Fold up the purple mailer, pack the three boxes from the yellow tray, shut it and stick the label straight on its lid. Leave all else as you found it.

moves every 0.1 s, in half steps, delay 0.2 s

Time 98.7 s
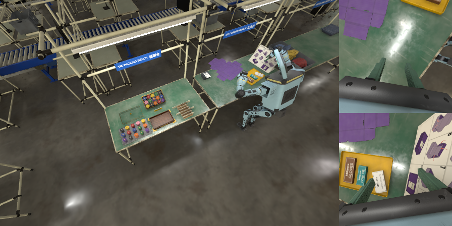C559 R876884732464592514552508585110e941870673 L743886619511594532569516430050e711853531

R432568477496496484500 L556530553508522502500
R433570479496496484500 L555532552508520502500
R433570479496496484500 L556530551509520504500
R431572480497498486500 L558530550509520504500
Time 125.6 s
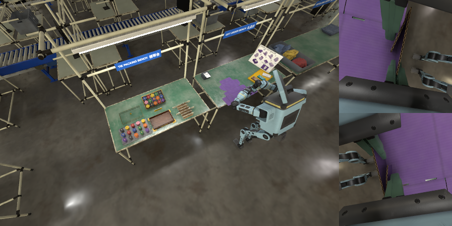C559 R784924586472595487457500590000e873892583 L775930573533593517544501410003e703885509

R499424526498504501500
R504434532493522499500
R509466527486542499500
R510486526480556497500
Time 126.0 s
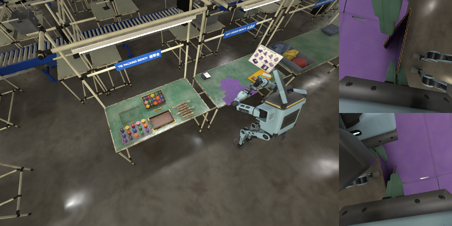C559 R784914588471595487460501592000e872889584 L775930573534593516543500410003e703885509

R510494526480562497500e515502498
R510496526481564499500e519502496
R510494526479564500500
R509494525478564498500
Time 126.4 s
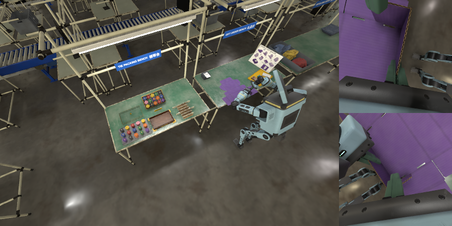C559 R786911594467594486500514599000e873888585 L775930573534593516543500410003e703885509

R509496525478564498500
R510496526478564498500
R512496525479564500500
R510496526481564499500
